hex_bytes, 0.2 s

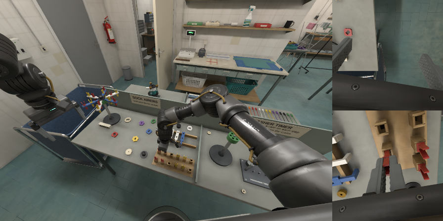R -6 678 350, 0 100 0, -29 0 -96, 8. L -391 352 279, 0 100 0, -51 0 -86, 110. Base. Camera 1622, 0 69 73, 100 0 0

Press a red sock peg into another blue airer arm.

86E71E6ED80C81361EFFB800800800800800800000800800800
